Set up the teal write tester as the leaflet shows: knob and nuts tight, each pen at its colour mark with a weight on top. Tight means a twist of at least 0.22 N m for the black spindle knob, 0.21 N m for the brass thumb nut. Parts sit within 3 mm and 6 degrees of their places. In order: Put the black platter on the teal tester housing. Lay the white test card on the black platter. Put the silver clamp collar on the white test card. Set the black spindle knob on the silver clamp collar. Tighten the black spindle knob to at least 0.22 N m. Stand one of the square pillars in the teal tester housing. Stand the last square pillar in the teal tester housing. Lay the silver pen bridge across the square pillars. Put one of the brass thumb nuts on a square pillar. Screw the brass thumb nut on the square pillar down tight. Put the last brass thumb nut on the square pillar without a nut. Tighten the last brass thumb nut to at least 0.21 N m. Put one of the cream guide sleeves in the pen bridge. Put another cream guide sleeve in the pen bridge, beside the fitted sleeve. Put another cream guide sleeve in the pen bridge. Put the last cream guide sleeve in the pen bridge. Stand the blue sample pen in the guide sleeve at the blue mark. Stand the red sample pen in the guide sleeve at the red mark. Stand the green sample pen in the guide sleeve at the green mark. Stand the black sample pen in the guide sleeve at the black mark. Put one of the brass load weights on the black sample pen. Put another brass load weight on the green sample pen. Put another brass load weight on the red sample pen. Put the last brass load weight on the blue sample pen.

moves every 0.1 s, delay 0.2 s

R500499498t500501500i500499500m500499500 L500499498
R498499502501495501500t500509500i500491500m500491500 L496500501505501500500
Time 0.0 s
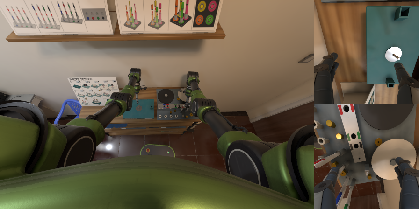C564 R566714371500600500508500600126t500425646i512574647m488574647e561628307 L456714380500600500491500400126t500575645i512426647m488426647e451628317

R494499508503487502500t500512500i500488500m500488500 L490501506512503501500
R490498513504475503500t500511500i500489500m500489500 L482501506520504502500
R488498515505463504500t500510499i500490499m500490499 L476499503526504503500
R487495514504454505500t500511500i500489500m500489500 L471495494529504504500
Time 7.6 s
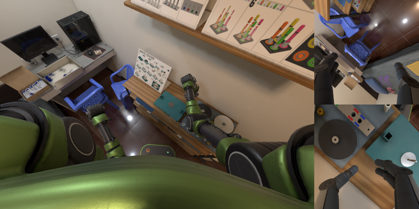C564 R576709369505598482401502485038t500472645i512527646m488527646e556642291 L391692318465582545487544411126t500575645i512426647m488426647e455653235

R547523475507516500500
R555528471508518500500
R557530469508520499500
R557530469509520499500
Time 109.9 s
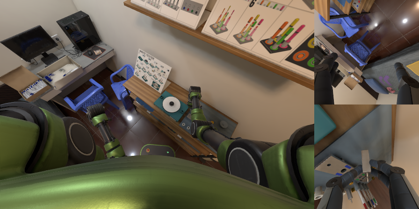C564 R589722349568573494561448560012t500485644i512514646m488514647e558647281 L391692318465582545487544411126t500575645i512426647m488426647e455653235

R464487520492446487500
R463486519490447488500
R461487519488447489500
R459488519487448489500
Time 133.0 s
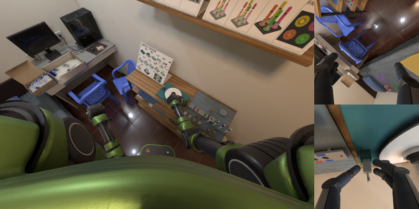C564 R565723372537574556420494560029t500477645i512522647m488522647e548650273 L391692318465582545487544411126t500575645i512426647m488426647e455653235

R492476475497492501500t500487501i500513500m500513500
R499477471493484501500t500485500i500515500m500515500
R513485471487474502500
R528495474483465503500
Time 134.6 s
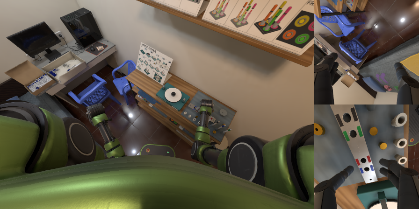C564 R602727349495600504429499430060t500461645i512538647m488538647e561654257 L390692318465582545487544411126t500575645i512426647m488426647e455653235

hold
hold
hold
hold
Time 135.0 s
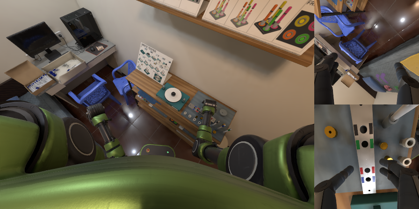C564 R606728348499600499438498422060t500461645i512538647m488538647e562654258 L390692318465582545487544411126t500575645i512426647m488426647e455653235

hold
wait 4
R499508499
R499518499499501501500i500499500
R499525499t500504500i500496500m500497500
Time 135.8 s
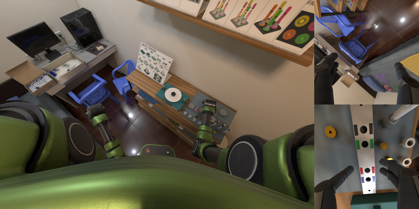C564 R606728348499600499438499422060t500461645i512538647m488538647e562654258 L390692318465582545487544411126t500575645i512426647m488426647e455653235

R500525499t500503500
R500518499t500510500i500495500m500490500
R500509499501501500500t500505500i500495500m500495500
Rt500505500i500494500m500495500
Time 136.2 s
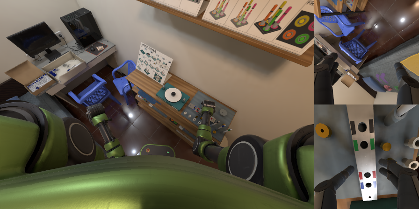C564 R606737348498600498437497422052t500465645i512534647m488534647e563653260 L390692318465582545487544411126t500575645i512426647m488426647e455653235

Rt500499500i500494500m500499500
Rt500507499i500495499m500495499
Rt500517495i500489497m500487497
Rt500527491i500482495m500481495
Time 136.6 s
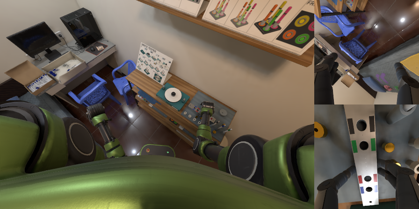C564 R606738348498600499436498423045t500468645i512530647m488530647e563653260 L390692318465582545487544411126t500575645i512426647m488426647e455653235

Rt500524492i500483495
R499492499t500522493
R499480500t500521494
R495466508500503500500t500520494i500484496m500483496
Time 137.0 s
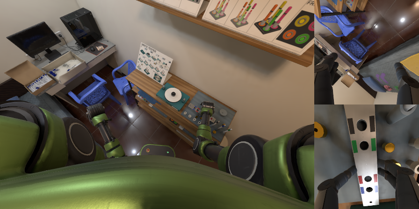C564 R605737348498600498436497423042t500471644i512530647m488530646e563653260 L390692318465582545487544411126t500575645i512426647m488426647e455653235

R487454521500508500500t500519495
R475450534500511501500i500485496m500484496
R462451544499511501500
R450456548
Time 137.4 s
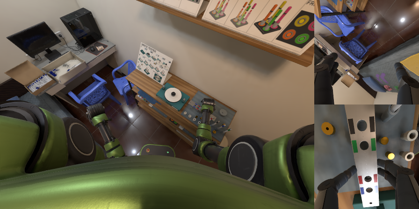C564 R602725354498600499431497427042t500470645i512530647m488530646e562653262 L390692318465582545487544411126t500575645i512426647m488426647e455653235

R441461548
R435468545499500501500
R431474543499498501500
R429482542499496501500
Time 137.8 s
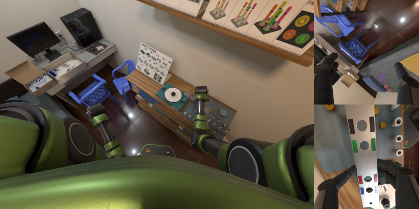C564 R584712369497600498427496432042t500470645i512530647m488530646e560650273 L390692318465582545487544411126t500575645i512426647m488426647e455653235

R427489541499494500500
R426496540499493500500
R426502539500493500500t500518495i500486496m500485496
R433507534500494501500
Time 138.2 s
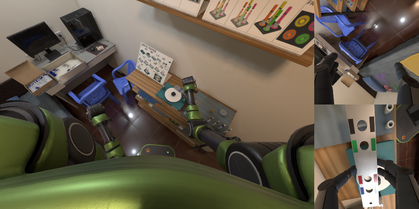C564 R557708386497600496432495427042t500470645i512530647m488530646e553644287 L390692318465582545487544411126t500575645i512426647m488426647e455653235

R446510525500495501500
R463509516500496501500
R481505507
R493501502
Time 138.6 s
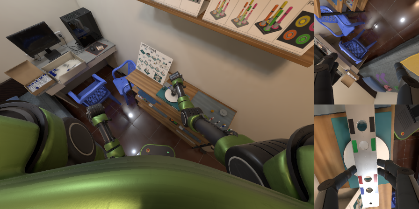C564 R540712394497600495436494423042t500470645i512530647m488530646e546635299 L391692318465582545487544411126t500575645i512426647m488426647e455653234

hold
R501499499501500500500
hold
hold
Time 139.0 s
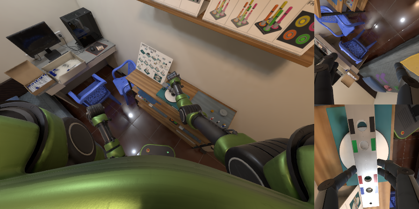C564 R539712395497600496437495423042t500470645i512530647m488530646e544634301 L390692318465582545487544411126t500575645i512426647m488426647e455653234

R500498499
hold
hold
hold
hold
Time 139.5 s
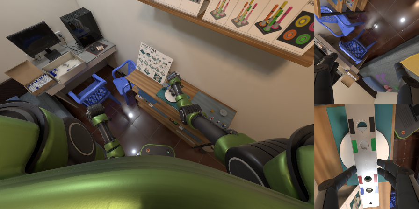C564 R539712395497600496437495423042t500470645i512530647m488530646e545634301 L391692318465582545487544411126t500575645i512426647m488426647e455653234

hold
R501501499500500498500
R501503499500500497500
R501504499500500497500
R501503499
R501504499
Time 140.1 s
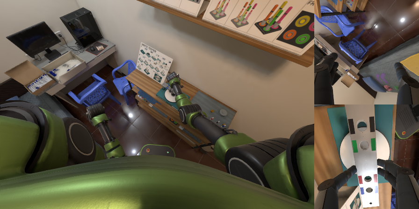C564 R539713395499600496437496423042t500470645i512530647m488530646e544633301 L391692318465582545487544411126t500575645i512426647m488426647e455653234

R500505499
R500504498
hold
hold
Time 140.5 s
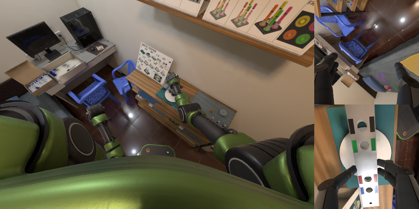C564 R539715395500600496436497423042t500470645i512530647m488530646e544632302 L391692318465582545487544411126t500575645i512426647m488426647e455653234

hold
R501498499
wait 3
R501498499
hold
hold
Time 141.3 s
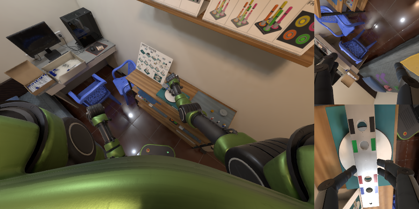C564 R539716395500600496437497423042t500470645i512530647m488530646e544632302 L391692318465582545487544411126t500575645i512426647m488426647e455653234

R501505499
R501511499
R501510498
hold
hold
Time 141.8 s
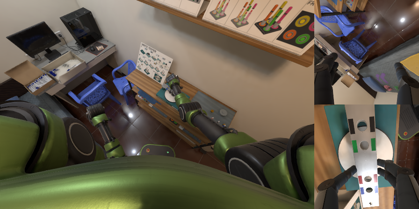C564 R539719395500600496437497423042t500470645i512530647m488530646e543631304 L391692318465582545487544411126t500575645i512426647m488426647e455653234

hold
hold
hold
R500499499
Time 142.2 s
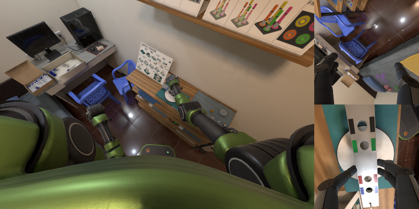C564 R539719395500600496437497423042t500470645i512530647m488530646e543631304 L391692318465582545487544411126t500575645i512426647m488426647e455653234

R500500499500501500500t500509498i500492498m500492498
Rt500499500i500499500m500499500
R501499499500501500500t500498500i500501500m500501500
R501499499500501500500t500497500i500503500m500503500
Rt500497500i500504500m500504500
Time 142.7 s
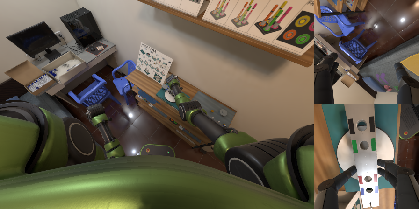C564 R539719395500600496436497423045t500468645i512531647m488531646e543630305 L391692318465582545487544411126t500575645i512426647m488426647e455653235

Rt500494500i500507500m500507500
Rm500505500
hold
Rt500498501
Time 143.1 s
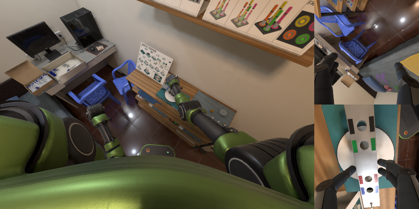C564 R539719395500600496435497424054t500464645i512535647m488536646e543630305 L391692318465582545487544411126t500575645i512426647m488426647e455653234

hold
R500499498
hold
hold
R500499498
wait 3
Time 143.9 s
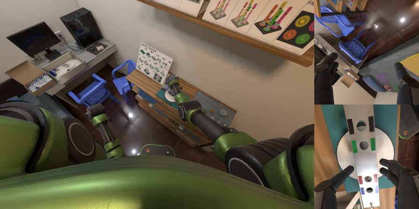C564 R539719395500600496435497424060t500461646i512538647m488538646e543630305 L391692318465582545487544411126t500575645i512426647m488426647e455653235

R501487499
R504476498500501500500t500504500i500496500m500496500
R517471494500504500500t500511500i500488500m500489500
R534474488499508499500t500507499i500495499m500495500
R553482482499513499500t500502500i500498500
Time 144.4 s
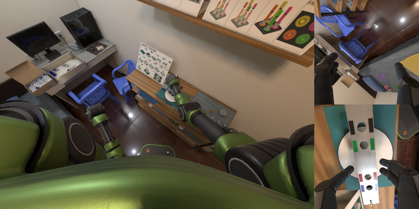C564 R540715395500600496435497424056t500463646i512537647m488536646e544633301 L391692318465582545487544411126t500575645i512426647m488426647e455653234

R566489478499517500500t500504500i500495500m500495500 L501499499
R574497474499518500500t500511498i500491499m500492499
R576502472499519500500t500503500i500497500m500497500
R576507470499519499500t500506498i500495499m500496499
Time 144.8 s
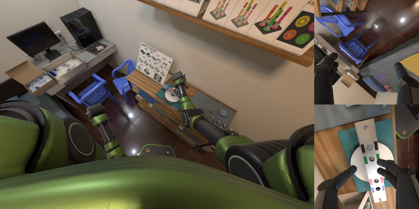C564 R560709388499600495422496437039t500472645i512528647m488528646e552639294 L391692318465582545487544411126t500575645i512426647m488426647e455653235

R575511468500519499500t500497501i500501501m500500501
R573515466501519499500
R571518464501519499500
R570521463501519498500
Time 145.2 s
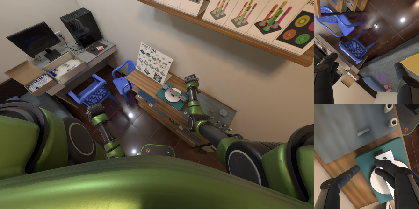C564 R585712378498600495411496455035t500474645i512526647m488526647e560643288 L390692318465582545487544411126t500575645i512426647m488426647e455653235

R570522463501519498500
R569523462502518498500
R568523461502518499500
R567523461502518499500
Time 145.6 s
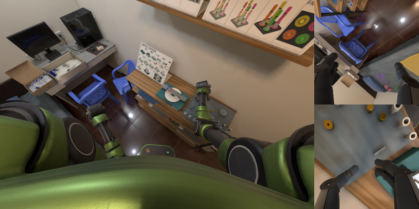C564 R606719368499600497404498474037t500473646i512527647m488526647e568645283 L390692318465582545487544411126t500575645i512426647m488426647e455653235

R565522462502518499500
R555518468501515499500
R542513474501512499500
R525507484
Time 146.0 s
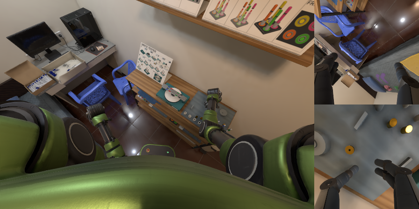C564 R628727355499600499400499494037t500473646i512527647m488526647e575644281 L390692318465582545487544411126t500575645i512426647m488426647e455653235

R512503492
hold
hold
hold
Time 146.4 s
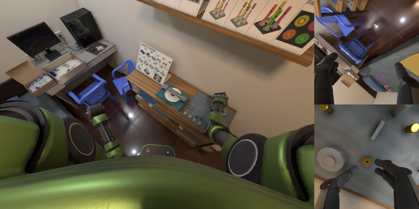C564 R637729350499600500400499502037t500473646i512527647m488526647e578644281 L390692318465582545487544411126t500575645i512426647m488426647e454653235

hold
hold
R499499499
R498499500
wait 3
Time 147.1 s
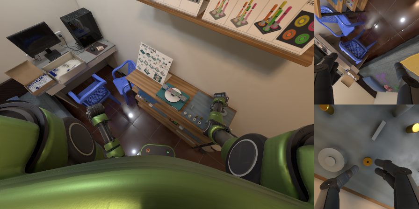C564 R637730350499600500400499502037t500473646i512527647m488526647e578644281 L390692318465582545487544411126t500575645i512426647m488426647e455653235

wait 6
R499509498
R499518498501501499500t500503500i500496500m500497500
R499525498t500505499i500495499m500495499
R500525499t500503500m500496500
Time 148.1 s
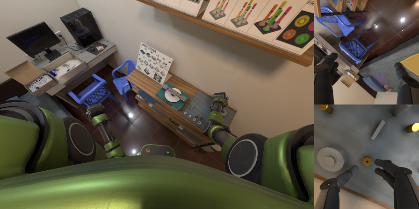C564 R636732350499600500400499502036t500473646i512526647m488526647e578643282 L390692318465582545487544411126t500575645i512426647m488426647e455653235

R500517500t500505500i500494500m500494500
R500509499500501500500
Rt500505500i500496500m500495500
Rt500504499i500497499m500496499
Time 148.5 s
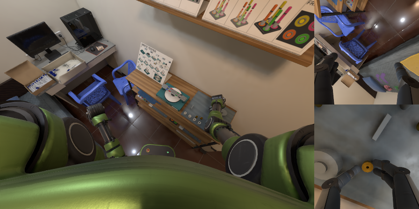C564 R636739350500600500400500503024t500478645i512520647m488520647e581640286 L390692318465582545487544411126t500575645i512426647m488426647e455653235

R499499499t500510496i500493497m500492497
Rm500492497
Rt500509497i500493498m500491497
hold
